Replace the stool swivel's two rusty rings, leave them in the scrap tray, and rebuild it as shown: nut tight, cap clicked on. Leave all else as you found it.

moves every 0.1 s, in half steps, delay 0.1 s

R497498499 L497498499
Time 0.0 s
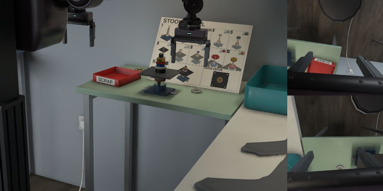C518 R545597638500600500407500535110e524502571 L439591678500600500407500536110e377471669

B500498500
B501491499
B502483498
L503500497 B502474498
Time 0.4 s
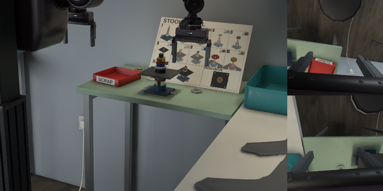C518 R548597637500600500407500536110e528502570 L441590677500600500407500536110e381471668

B503466497
B503460496
B504455496
B504451496
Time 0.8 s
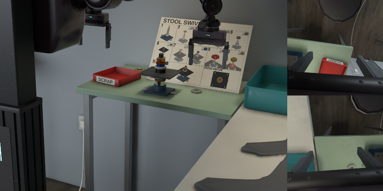C518 R566597630500600500407500537110e544502564 L460591671500600500407500537110e399471664

B505448495
B504447495
B504447495
B504449496
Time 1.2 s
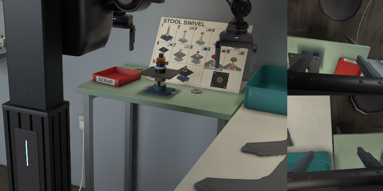C518 R589597621500600500408500538110e566502555 L484591664500600500408500538110e422471657

B504452496
B504456496
B504461496
B503468497
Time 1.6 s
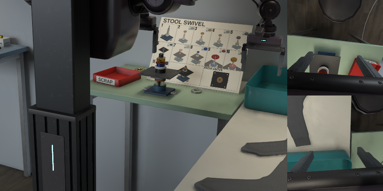C518 R609597613500600500408500539110e585502547 L504591657500600500408500539110e442471651

B502475498
B501483498
B501492499
hold
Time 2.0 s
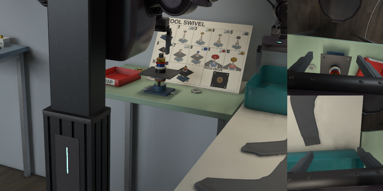C518 R617597610500600500408500540110e592502544 L512591655500600500408500540110e450471649

hold
hold
hold
hold
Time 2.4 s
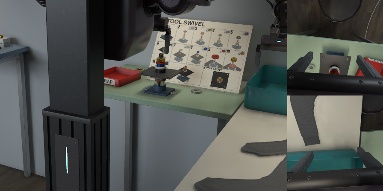C518 R616597611500600500408500540110e592502544 L511591655500600500408500540110e450471649

hold
hold
hold
hold
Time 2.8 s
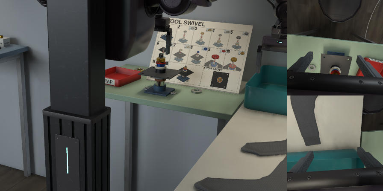C518 R616597610500600500408500540110e592502544 L512591655500600500408500540110e450471649

hold
hold
R496500499502500499500
R492500501504500501500
R488500502504502501500e504520488
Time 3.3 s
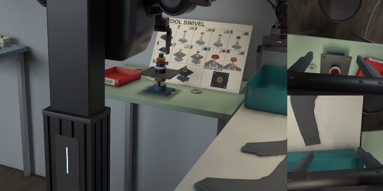C518 R616597611500600501408499540110e592503543 L512591655500600500408500540110e450471649

R483502506506502500500e506530485
R477504512509500501500e506532485
R472504518511498501500e507540483
R468504525513498500500e508548485
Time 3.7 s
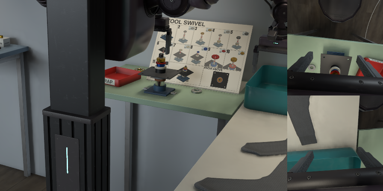C518 R612598613499600506408496540110e593510539 L512591655500600500408500540110e450471649

R461504534515496499500e508556487
R454500545516494499500e509560497
R450494553516490499500e512564504
R446488558516488499500e513562513
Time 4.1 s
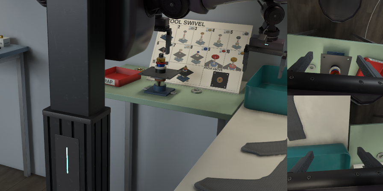C518 R604599622499598518407493536110e595522538 L512591655500600500408500540110e450471649

R443482563518486496500
R442478566518484496500e513556527
R441472564517484494500e511546534 Le506498500
R443466563518484492500e511536539
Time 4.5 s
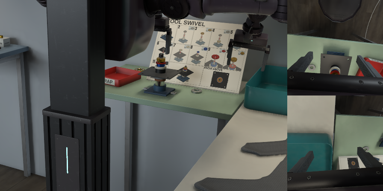C518 R592595636499595530403491524110e598533543 L512590655500600500408500540110e450471649

R448462558518484490500e510530541
R451464548514484491500e509520539
R456466540512486492500
R465472533510488492500
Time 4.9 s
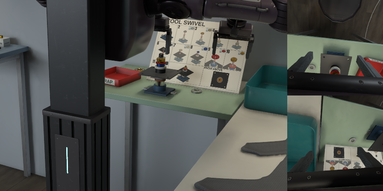C518 R581588648501591541401496511110e599537552 L511591655500600500408500540110e450471649

R472478524508492493500
R482484515507494496500
R489490506e500496506
hold
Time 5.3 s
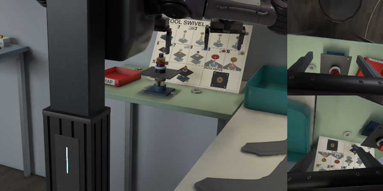C518 R576584653502589546400500505110e600539555 L512591655500600500408500540110e450471649

R497498499
hold
hold
hold
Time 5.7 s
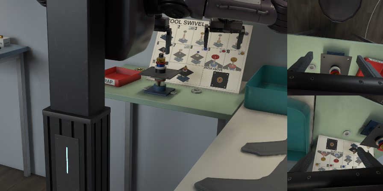C518 R576584653502588547400499505110e600538555 L512591655500600500408500540110e450471649

hold
R495496497
hold
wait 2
L501498508500494500460
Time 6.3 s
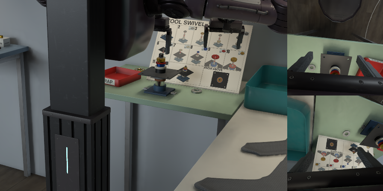C518 R576583653502588547400499505110e600538555 L512591655500600500408500540110e450471649

L504498518500488500460
L509498533500478500460
L511498547500470500500
L516498554499466498500
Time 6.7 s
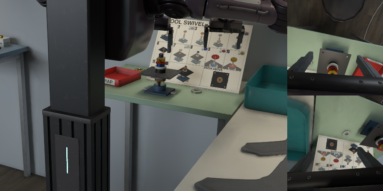C518 R576583653502588547400499505110e600538555 L514590662499600499403500525094e451473651

L517496556501464497460
R497498497 L514496554502462499460
L516496554500464500466
L516498554500464500500e513530525
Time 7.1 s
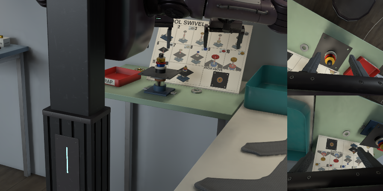C518 R576583653502588547400499505110e600538555 L518590675500600499400500497057e453478656

L515498550502466499500e510534528
L510498537502476499500e509526520
L505496521500484500500
L501496510
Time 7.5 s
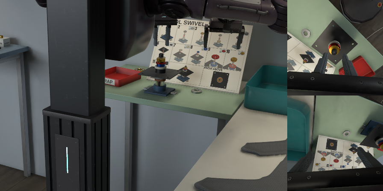C518 R576583653502589547400499505110e600538555 L521590683500600500403500477036e454483660

hold
hold
hold
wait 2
L495498497
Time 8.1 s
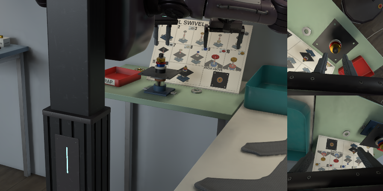C518 R576583653502589547400499505110e600538555 L521590684500600500403500477036e454483660

hold
L495498497
hold
hold
L497510499
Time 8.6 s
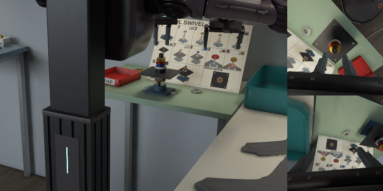C518 R576583653502588547400499505110e600538555 L521590683500600500403500477036e454483660

L499526498e509524514
L499540498e510536524
L497546499e511534521
L497538499e513528515
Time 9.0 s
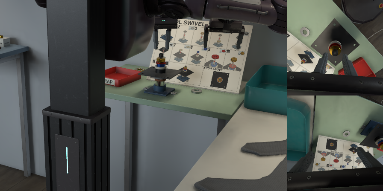C518 R576583653502588547400499505110e600538555 L521596683500600500403500477036e455488664

L497526497
L497512497
hold
hold
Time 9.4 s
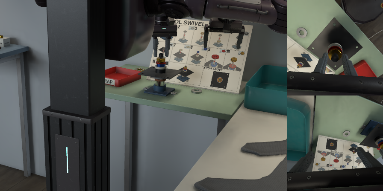C518 R576583653502588547400499505110e600538555 L521601683500600500403500477036e456491665

L497498499502500499464
hold
hold
hold
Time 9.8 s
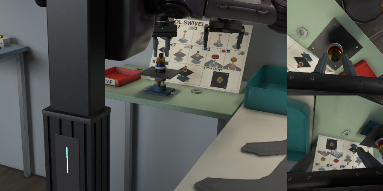C518 R576583653502588547400499505110e600538555 L521601683500600501403500477035e456490665

hold
hold
hold
hold
L496484499
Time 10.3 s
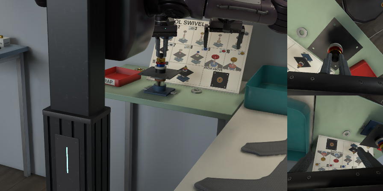C518 R576583653502588547400499505110e600538555 L521601683500600500403500477017e456490665

L496468499500498500500
L493448498499488498500
L487452498499476498500
L472468503500470500500
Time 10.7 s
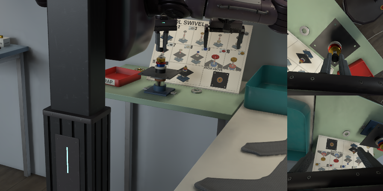C518 R576583653502588547400499505110e600538555 L520593683501600500405501468017e453486664

L460482505500466500500
L453498505500464500500
L451508506500464500500
L451516504500464500500
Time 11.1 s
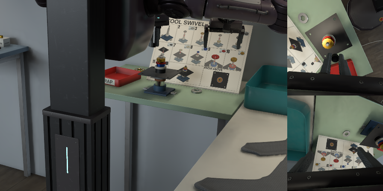C518 R576583653502589547400499505110e600538555 L511592685501600500417501444017e444486667

L453522503498464501500
L454526503500464500500e468524525
R496498499 L455526504500464500500e466532530
R484500508497502499500e504502530 L458526506500464500500e467532528
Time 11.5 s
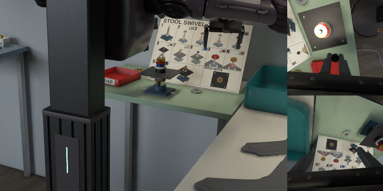C518 R576583653502588547400499505110e600538555 L501598686500600500436500423017e435490673

R469504515494502500460e506490549 L458528506500466500500
R458504520490504501460e508472561 L465524503500472500500
R455504523489506499460e505462572 L473518501500478500500
R454504522489504499500e501460573 L477516501500482500500
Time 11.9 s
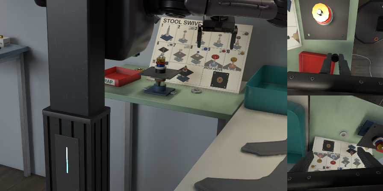C518 R568585658503591541400500508110e601533567 L494603687500600500455500411017e429494676

R451506523487504500500e494460578 L477516501500480500500e484524514
R433510533484506501460e481450606 L471522501500474500500e475538521
R415514543480510503471e465446628 L463532504500468500500
R405516551478510503500e446444634 L460534507500464500500
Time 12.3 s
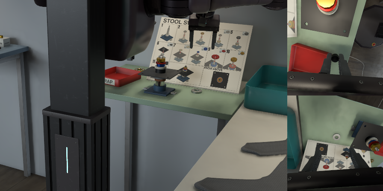C518 R554587665504596529401500514070e597522589 L488608687500600500473500404017e424501680

R405518549478510503500e432442624 L460534505500464500500
R406518546478510503500e419444611 L463534502502464499500e468538513
R407520544479508505500e408448603 L464534499502464499500e464548512
R411524542480508504500e400458591 L465534501500464500500
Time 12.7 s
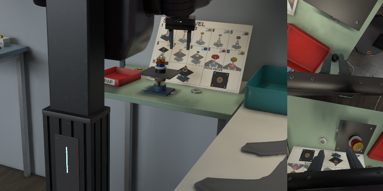C518 R534592676503599511402500521054e580510614 L480616689500600500501500400017e416508682

R420526539482508504500e401468575 L467536503500464500500
R446526527487506504500e424484551 L469538502500464500500
R470522512492504503500 L471538501500464500500
R490512501 L473538501500464500500
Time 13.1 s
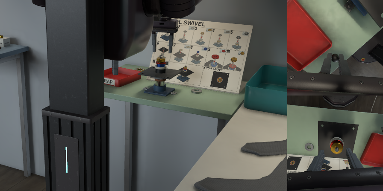C518 R521598683501600500404501526054e564505626 L473625690500600500529500404017e411515683

L477538499500466500500
R501498497 L481538500500468500500e489540504
L485538501502472499500e491546503
L492534501502482499500e497534503
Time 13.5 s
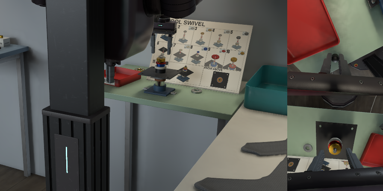C518 R521598683501600500404501526054e563506627 L468634690500600500551500414017e407523684

L499526498500494500519e503522503
L501514497e505518503
L501506496e498516501
hold
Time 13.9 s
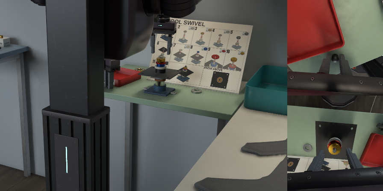C518 R521598683501600500404501526054e563506627 L468638690500600500554500416035e407527684

hold
L502496499
hold
hold
hold
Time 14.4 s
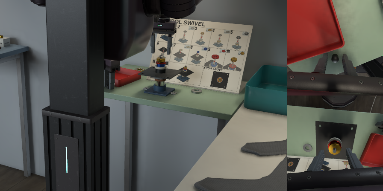C518 R521598683501600500404501526054e563506626 L468638690500600500554500416036e407527684

hold
hold
R503500497 L503498497
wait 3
R501514497498500501500 L501484496502500499524
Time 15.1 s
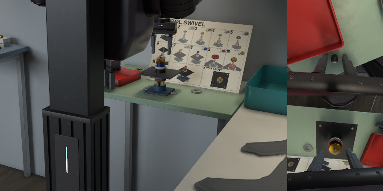C518 R521598683501600500404501526054e564506626 L469638690500600500554500416036e407527684

R501530497 L501468497
R501534497 L504448501507500489500
R501528497501500502470 L506434506514502478500
R501516496 L508428510516502473500
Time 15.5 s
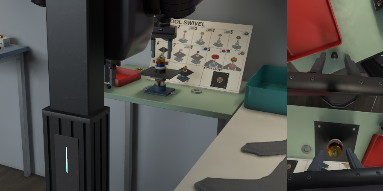C518 R521605684500600499403500526054e564510628 L469630691506600504553500415060e398523681

R501504496502500499500 L510426518518502471500
L513426525518502471500
R501500497 L515428533518502471500
L517434539518502473500e446500465
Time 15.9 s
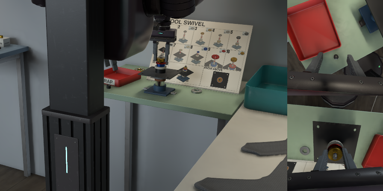C518 R521606683500600500403500526035e564511628 L471614696528595517552500415060e382521673

L516444541516502473500e458502470
L513460534512502479500
L508476523508500487500
L506488511504500494500
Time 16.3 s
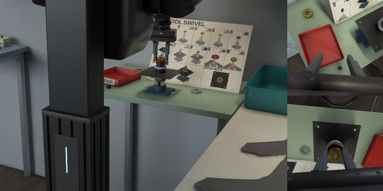C518 R521606683500600500403500526035e564510628 L474603704544586526551500414060e374522667

R503500497500498500500
R503500497500486500500
R501500497500466500500
R501500496500434500500e484484503
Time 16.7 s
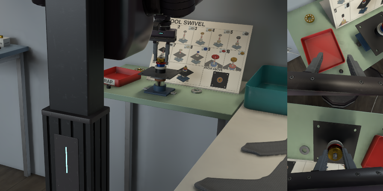C518 R521606684500600500402500518034e564510628 L475602705545585527551500414060e374522667

R501500496500406500500
R501500496500394500500e479472501 L499498498
R503500495500390500500
R503500495500390500500
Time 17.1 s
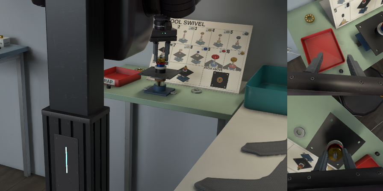C518 R521606684500600500413500450034e560503627 L475602705545585527551500414060e374522667

R503500497500390500500e475474502
R503500497500390500500
R503500497500390500500e484486501
R503500497500390500500e494500502
